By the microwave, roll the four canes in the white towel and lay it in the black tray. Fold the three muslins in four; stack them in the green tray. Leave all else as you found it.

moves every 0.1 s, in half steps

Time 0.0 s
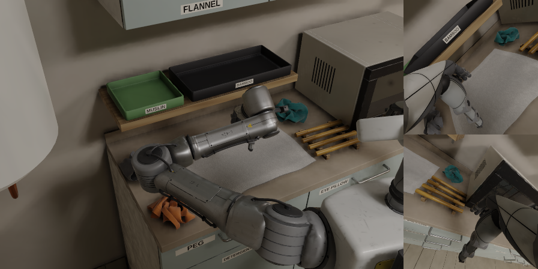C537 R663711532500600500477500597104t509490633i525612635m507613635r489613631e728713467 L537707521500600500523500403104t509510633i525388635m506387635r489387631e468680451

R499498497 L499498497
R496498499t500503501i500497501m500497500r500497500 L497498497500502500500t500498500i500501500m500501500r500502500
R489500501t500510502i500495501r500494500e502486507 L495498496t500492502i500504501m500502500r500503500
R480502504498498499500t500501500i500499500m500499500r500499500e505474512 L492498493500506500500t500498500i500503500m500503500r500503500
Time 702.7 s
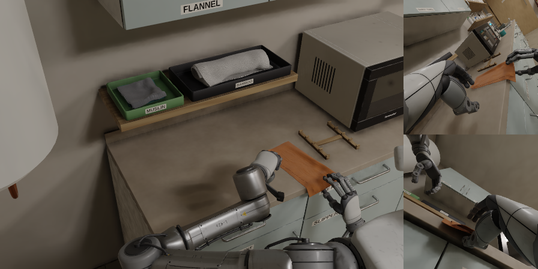C537 R605747504446487583507401489047t514520634i525582635m506584635r489582632e672771391 L554722490516588544459547422045t514480634i525419635m507419635r489418631e466706396

R499490497t501503500i500496500m500495500r500497500
R499488497502500501500t501505500i500495500m500495500r500495500
R501490498t501504500i500495500m500495500r500496500
R500492500t500504500i500498500m500499500r500495500
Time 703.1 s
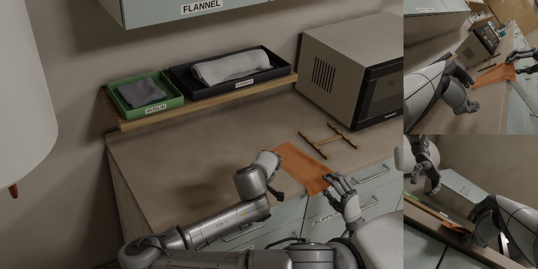C537 R604745504446486583507401488038t514524634i525577635m506578635r489577632e671771391 L554722490516588545459547422045t514480634i525419635m507419635r489418631e466706396

Rt500501500m500499500r500498500
R502496501498500499500t500503500i500497500m500496500r500496500
R503494499t501505500i500495500m500495500r500497500
R503494499496500499500m500495500r500495500
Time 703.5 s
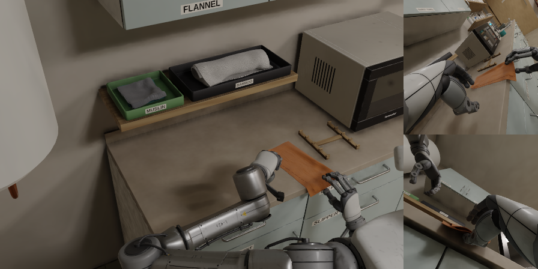C537 R604744504446488583506401489031t515527634i525574635m506574635r489573632e671771391 L554722490516588544459547422045t514480634i525419635m507419635r489418631e466706396

R502496501495500496500t501505500i500495500m500495500r500496500
R502498501495500496500t500504499i500498499m500498499r500495500
R502498501495500496500t501509498i500495499m500497499r500496500
R502498501493500496500t500501500i500498500m500498500
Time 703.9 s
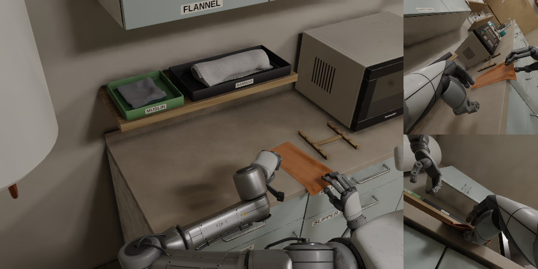C537 R604744505446492584504400493020t516534634i525569635m506570635r489568632e671771390 L554722490516588544459547422045t514480634i525419635m507419635r489418631e466706396

R502500501491500495500t500502501i500498501m500496501r500497500
R504502499491500495500t500500501i500497501r500496500
R504502499493500496500t500503500i500496500m500495500r500496500
R502504501493500496500t501505500i500494500m500494500r500495500
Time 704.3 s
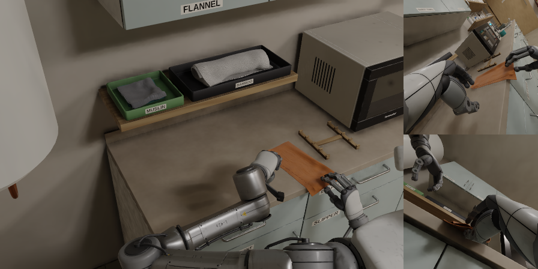C537 R604745505446498584500400498015t516535634i525566636m506566636r489564632e672770388 L554722490516588545459547422045t514480634i525419635m507419635r489418631e466706396

R502502501493500496500i500494500r500494500
R502500501t501504500i500495500m500495500r500494500
R503500499498500499500t501504500i500494500m500494500r500494500
Rt501504500i500494500r500494500
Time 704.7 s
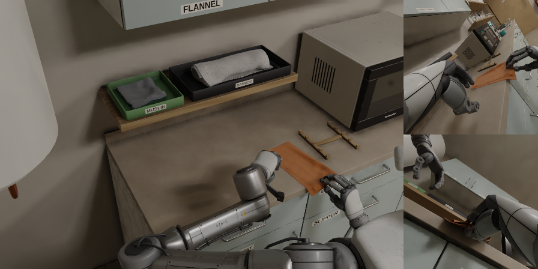C537 R604746505446503584498400502002t517541634i525559636m506559636r489557632e672770387 L554722490516588545459547422045t514480634i525419635m507419635r489418631e466706396

Rt501504500i500494499m500494499r500495500
Rt501506500i500493498m500493499
Rt501505499i499495499m500495499
Rt501511497i498494498m500496498
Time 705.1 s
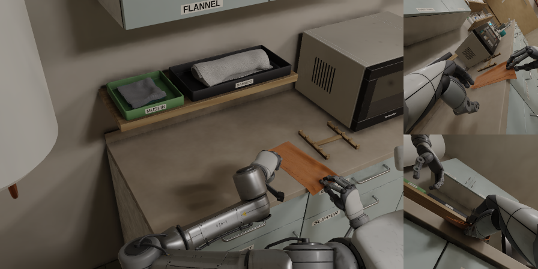C537 R604746505446503584498400502000t517540636i526555636m506556637r489552632e672770387 L554722490516588545459547422045t514480634i525419635m507419635r489418631e466706396

Rt502519493i497490496m500493496
Rt503523492i497487495m500492496
Rt503523492
Rt503522492i496488495
